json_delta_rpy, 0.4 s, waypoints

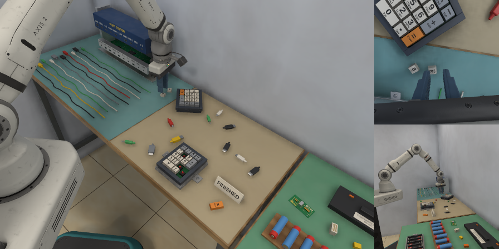R 568 -266 871, 0 1 -100, -92 39 1, 22. Base. Camera -259 -408 1479, 72 3 -69, 9 -100 4

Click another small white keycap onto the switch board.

{"arm": {"position": {"x": 12.1, "y": 1.8, "z": -7.3}, "rotation": {"roll": 0.0, "pitch": 0.0, "yaw": 0.5}}}
